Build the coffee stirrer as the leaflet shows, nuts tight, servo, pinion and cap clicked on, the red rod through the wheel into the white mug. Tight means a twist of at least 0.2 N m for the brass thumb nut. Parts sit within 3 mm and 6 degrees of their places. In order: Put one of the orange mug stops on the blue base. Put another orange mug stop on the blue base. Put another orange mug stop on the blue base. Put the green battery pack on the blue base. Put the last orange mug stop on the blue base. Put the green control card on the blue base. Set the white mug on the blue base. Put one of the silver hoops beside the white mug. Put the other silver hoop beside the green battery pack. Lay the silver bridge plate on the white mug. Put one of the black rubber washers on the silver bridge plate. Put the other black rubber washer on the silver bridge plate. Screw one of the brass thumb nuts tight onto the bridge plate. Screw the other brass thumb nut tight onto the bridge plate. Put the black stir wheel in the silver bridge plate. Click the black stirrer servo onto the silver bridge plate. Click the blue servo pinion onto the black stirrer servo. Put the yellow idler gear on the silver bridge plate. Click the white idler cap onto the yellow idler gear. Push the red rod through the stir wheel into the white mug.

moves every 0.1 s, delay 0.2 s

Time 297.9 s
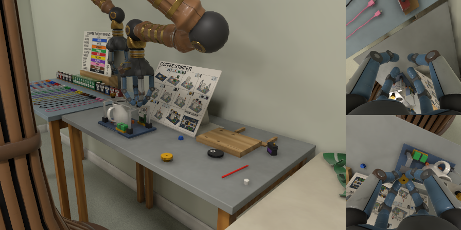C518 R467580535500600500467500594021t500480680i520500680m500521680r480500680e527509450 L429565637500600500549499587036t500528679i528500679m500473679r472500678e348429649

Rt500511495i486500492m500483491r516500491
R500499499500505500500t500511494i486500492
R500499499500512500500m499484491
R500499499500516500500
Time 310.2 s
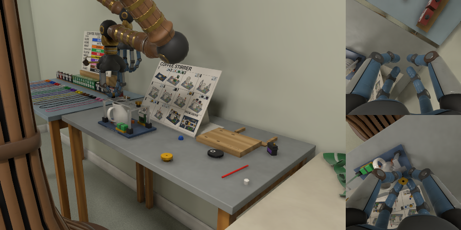C518 R433581570499600500546500589016t500482678i517495678m506517678r482505678e502522493 L439564648499600500453499588032t500526679i525500679m500474679r475500678e355433650

R500499498500504500500t501522486i469514478m486468478r533485477
R500499499500504500500
R500499499500504500500t501522486m485468478r533490477
R500499498500504500500t501522485i469506478r534493476
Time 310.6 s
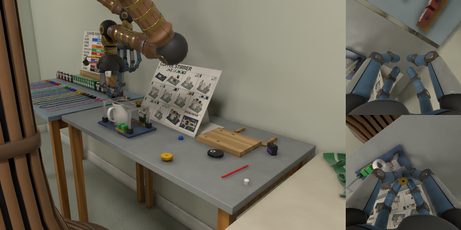C518 R433581570499600500551500586016t500482678i517500678m505518678r481500679e502523493 L439564648499600500453499588032t500526679i525500679m500474679r475500678e355433650

R500499498500500500500
Rt501522486i470505479m485468477r534494476
hold
hold
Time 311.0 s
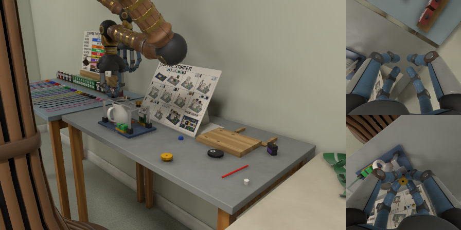C518 R433581570500600500551500586016t500482678i517502678m503518678r481498679e501524493 L439564648499600500453499588032t500526679i525500679m500474679r475500678e355433650

Rt501522486i471503479m485468477r534496476
Rt501520488i473503482m490469479r531497479
Rt500509495i487502493m496486493r515498492
Rt500499500i500500501m499500500r500499500
Ri501500500m499501500r499500500
R500498499t500499499i501501499m499501499r499499499
Rt500499499i501501498m499502499r498499499
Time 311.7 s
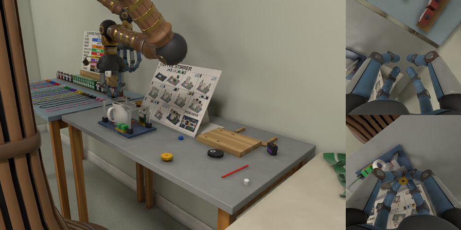C518 R433581570500600500551500586020t500480679i519501679m504519679r479499679e501524493 L439564648499600500453499588032t500526679i525500679m500474679r475500678e355433650

Rt500497499i503501499m499503499r497500499
R500493498t500489500i511499500m497511500r491501500
R500485498t500485501i516498501m497515501r486502501e508490507
R502479497500499500500t500483501i519498501m498518501r483501501e517480512
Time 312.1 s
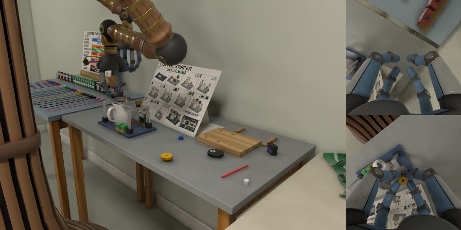C518 R433580570500600500552500585026t500477677i521502678m503522678r476498678e501524493 L440564648499600500453499588032t500526679i525500679m500474679r475500678e355433650

R506478494500497500500t500483501i518499501m499518500r482501500e523473512
R510477490500494500500t500483501i518499501m499518500r482501500e528469508
R513477486500492500500t500483500i518500500m499518500r482501500e526473500
R518484481500489501500t500483500i518500500m500518500r482500500e523482488
